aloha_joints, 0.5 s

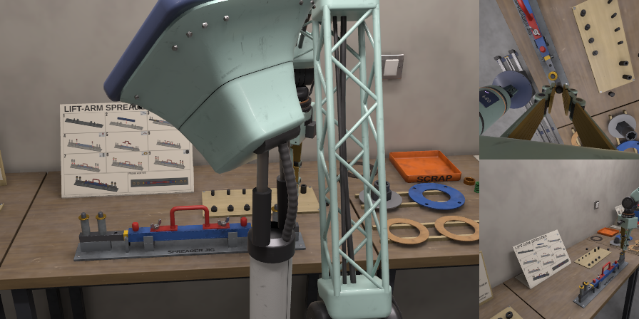R joints 27 18 118 0 45 -59, 569 -272 150, 0 0 -100, 54 -84 0, 20. Torso joints 17. Base. Camera -490 549 869, 77 -48 -42, -53 -85 0
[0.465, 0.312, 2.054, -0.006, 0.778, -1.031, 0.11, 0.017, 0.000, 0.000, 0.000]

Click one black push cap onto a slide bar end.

[0.483, 0.327, 2.085, 0.007, 0.729, -1.058, 0.00, 0.017, 0.000, 0.000, 0.000]
